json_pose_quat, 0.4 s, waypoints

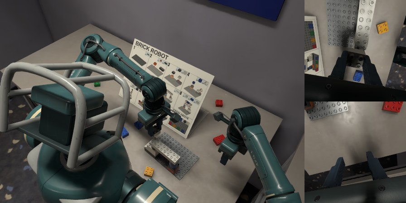R 383 -284 144, -1 0 -100, 100 -6 -1, 46. L 301 -23 153, -2 -1 -100, -98 17 1, 31. Base. Camera -72 -341 856, 50 44 -74, 64 -76 -2
{"right": {"position": [0.383, -0.284, 0.144], "rotation": [0.002, -0.728, -0.685, 0.004], "gripper": 0.046}, "left": {"position": [0.301, -0.023, 0.153], "rotation": [0.010, 0.643, -0.766, 0.000], "gripper": 0.031}, "base": [0.000, 0.000, 0.000]}

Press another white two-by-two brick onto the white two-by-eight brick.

{"right": {"position": [0.382, -0.283, 0.144], "rotation": [0.001, -0.728, -0.685, 0.001]}, "left": {"position": [0.284, -0.114, 0.158], "rotation": [0.013, 0.677, -0.736, 0.002], "gripper": 0.021}, "base": [0.000, 0.001, 0.000]}
